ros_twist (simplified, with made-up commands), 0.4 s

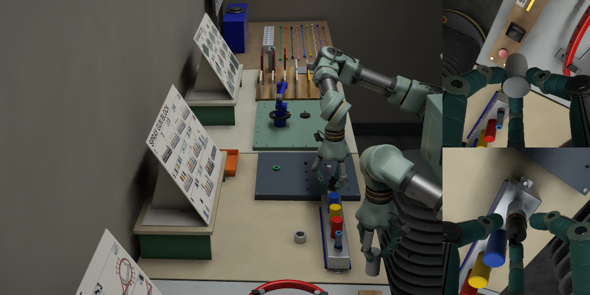R 399 -33 97, 0 0 -100, -100 9 0, 35, tips 0 -25 146, 22 13 146, -22 13 146. L 380 423 172, 0 0 -100, 57 82 0, 26, tips 0 21 146, 18 -11 146, -18 -11 146. Base. Camera 693 1539 1037, 2 -89 -46, -100 0 -5

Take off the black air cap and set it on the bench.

right_twist: {linear: {x: 0.000, y: 0.000, z: 0.000}, angular: {x: 0.00, y: 0.00, z: 0.00}}
right_gripper: {position: 0.020}
right_thumb: {thumb_x: 0.000, thumb_y: 0.014, thumb_z: 0.000}
right_index: {index_x: -0.012, index_y: -0.007, index_z: 0.000}
right_middle: {middle_x: 0.012, middle_y: -0.009, middle_z: 0.000}
left_twist: {linear: {x: 0.000, y: 0.000, z: 0.000}, angular: {x: 0.00, y: 0.00, z: 0.00}}
left_gripper: {position: 0.011}
left_thumb: {thumb_x: 0.000, thumb_y: 0.000, thumb_z: 0.000}
left_index: {index_x: 0.000, index_y: 0.000, index_z: 0.000}
left_middle: {middle_x: 0.000, middle_y: 0.000, middle_z: 0.000}
cmd_vel: {linear: {x: 0.000, y: 0.000}, angular: {z: 0.000}}
